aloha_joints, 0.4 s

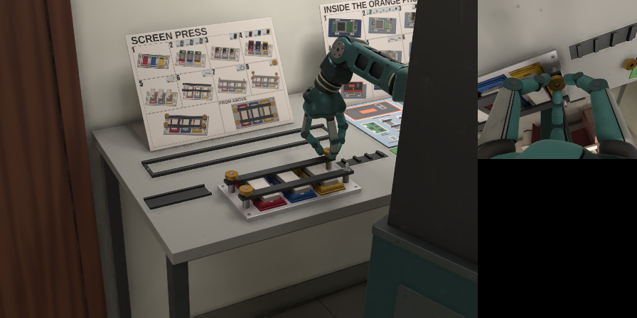R joints -73 31 63 20 -72 138, 204 470 922, 7 -18 -98, 39 -90 19, 23, tips 0 -21 151, 17 10 152, -16 10 151. Torso joints 822. Base. Camera -906 -304 1596, 64 62 -46, 70 -72 1
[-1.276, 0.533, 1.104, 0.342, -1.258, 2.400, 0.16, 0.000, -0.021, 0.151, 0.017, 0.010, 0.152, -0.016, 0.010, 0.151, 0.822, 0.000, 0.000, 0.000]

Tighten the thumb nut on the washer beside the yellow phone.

[-1.304, 0.504, 1.159, 0.086, -1.151, 2.971, 0.05, 0.000, -0.007, 0.144, 0.001, -0.001, 0.142, -0.002, -0.002, 0.142, 0.822, 0.000, 0.000, 0.000]
